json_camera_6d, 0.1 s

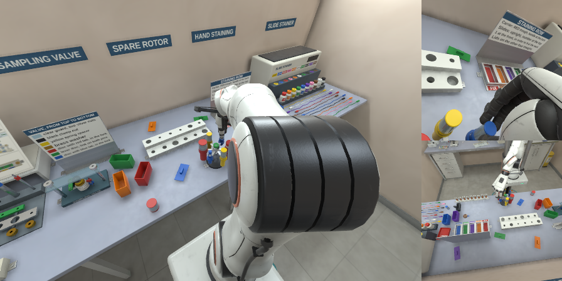R 58 -42 810, -1 71 70, 15 -69 71, 15, tips 21 46 176, 34 82 178, 9 82 178, -14 61 79, -31 59 72. Base. Head -32 45. Camera 702, 0 -71 -70
{"arm": {"position": [0.058, -0.042, 0.810], "rotation": [-0.988, -0.114, 0.103, 0.153, -0.691, 0.706], "gripper": 0.015, "thumb": [0.021, 0.046, 0.176], "index": [0.034, 0.082, 0.178], "middle": [0.009, 0.082, 0.178], "ring": [-0.014, 0.061, 0.079], "little": [-0.031, 0.059, 0.072]}, "base": [0.000, 0.000, 0.000], "head": [-0.551, 0.781]}

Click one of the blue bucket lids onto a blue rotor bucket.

{"arm": {"position": [0.058, -0.042, 0.810], "rotation": [-0.988, -0.114, 0.103, 0.153, -0.691, 0.706], "gripper": 0.000, "thumb": [0.023, 0.072, 0.168], "index": [0.032, 0.069, 0.173], "middle": [0.008, 0.070, 0.172], "ring": [-0.014, 0.061, 0.079], "little": [-0.031, 0.060, 0.072]}, "base": [0.000, 0.000, 0.000], "head": [-0.551, 0.781]}
